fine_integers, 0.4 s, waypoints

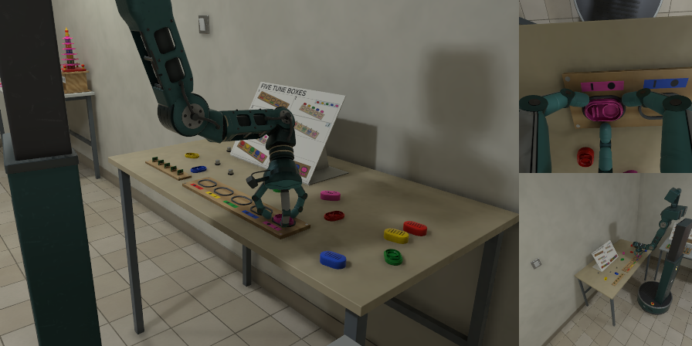R 399 -23 16, 0 0 -100, 38 92 0, 54, tips 0 -35 140, 31 18 141, -31 18 142. Base. Camera -153 -909 495, 46 83 -32, 88 -48 0
39921,-2337,1627,6160,30779,1,5407,0,-3496,14037,3050,1761,14082,-3103,1791,14154,0,0,0

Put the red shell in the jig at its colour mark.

40983,-1022,7764,3966,30244,1173,5500,0,-3559,14153,3088,1815,14141,-3131,1761,14175,0,0,-1
